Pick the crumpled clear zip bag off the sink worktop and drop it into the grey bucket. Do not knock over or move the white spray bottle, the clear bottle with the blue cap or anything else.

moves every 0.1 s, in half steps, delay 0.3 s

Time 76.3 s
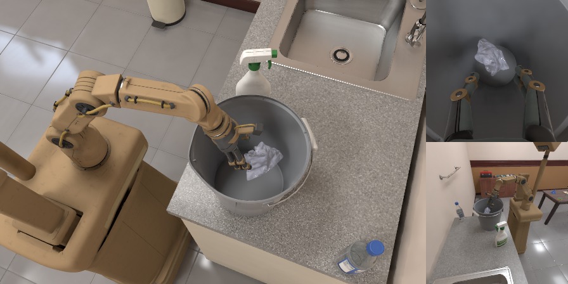C563 R500701343541591495488500401059t500462629i510536629m490535629e424652356

R496484503
R487454504
R478428504
R474414504
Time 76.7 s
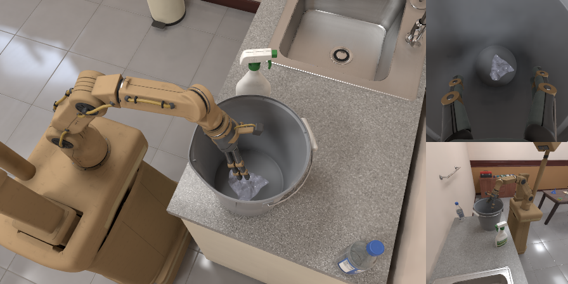C563 R500701343541591495488500401106t500437622i510562623m490562624e424652356

R474414504
R476424504
R485446505
R494476503
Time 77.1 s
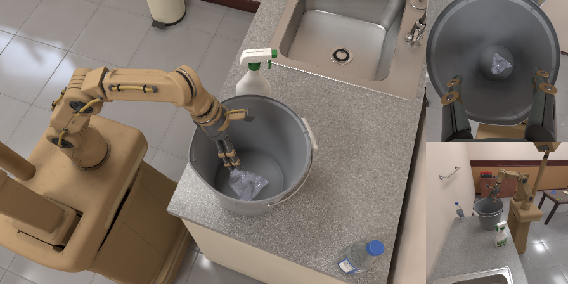C563 R495684343542591494488500401106t500436622i510563623m490563623e422650356

hold
R500502502
hold
hold
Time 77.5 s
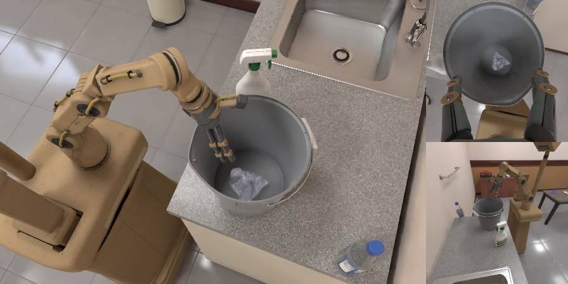C563 R492674343542591494488500401106t500436622i510563623m490563623e425653355

hold
hold
hold
hold
